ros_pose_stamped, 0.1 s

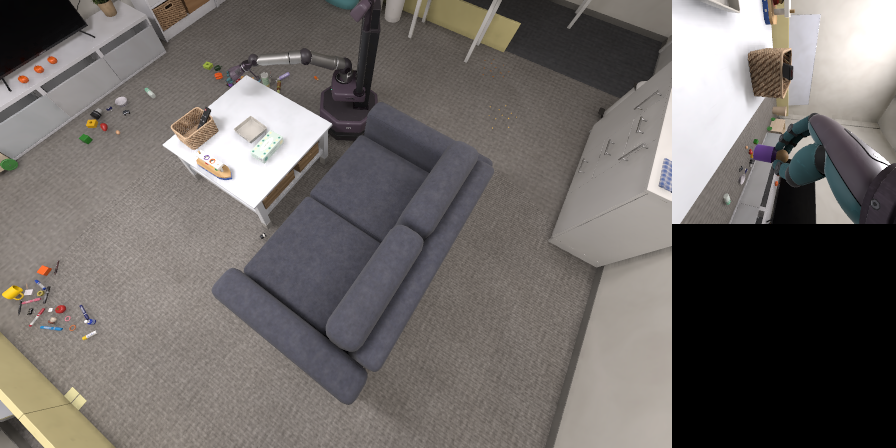R 881 251 631, 74 -29 -61, 45 89 11, 14, tips 15 33 124, 23 61 125, 6 63 126, -10 43 56, -22 42 51. Base. Camera 119 1968 2080, -2 -40 -92, -100 -3 3
pose: {position: {x: 0.8806, y: 0.2514, z: 0.6315}, orientation: {x: 0.231, y: 0.867, z: -0.051, w: 0.439}}
gripper: {position: 0.0138}
thumb: {thumb_x: 0.0151, thumb_y: 0.0332, thumb_z: 0.1240}
index: {index_x: 0.0231, index_y: 0.0607, index_z: 0.1247}
middle: {middle_x: 0.0065, middle_y: 0.0633, middle_z: 0.1257}
ring: {ring_x: -0.0100, ring_y: 0.0430, ring_z: 0.0558}
little: {little_x: -0.0221, little_y: 0.0421, little_z: 0.0508}
base: {forward: 0.0000, left: 0.0000, turn_left: 0.000}

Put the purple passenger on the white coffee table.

pose: {position: {x: 0.8804, y: 0.2516, z: 0.6318}, orientation: {x: 0.231, y: 0.867, z: -0.051, w: 0.439}}
gripper: {position: 0.0000}
thumb: {thumb_x: 0.0155, thumb_y: 0.0422, thumb_z: 0.1212}
index: {index_x: 0.0224, index_y: 0.0573, index_z: 0.1236}
middle: {middle_x: 0.0063, middle_y: 0.0572, middle_z: 0.1235}
base: {forward: 0.0218, left: 0.0089, turn_left: 0.126}
